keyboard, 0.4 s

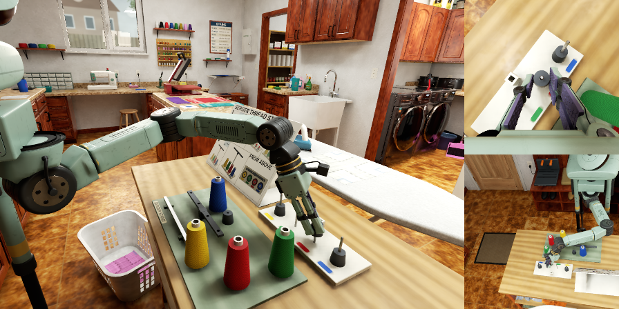R 214 375 520, 44 87 -23, -45 -1 -89, 29. Base. Camera 448, 1 36 93, 100 -2 0

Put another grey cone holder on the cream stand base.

> d1 f22 x29
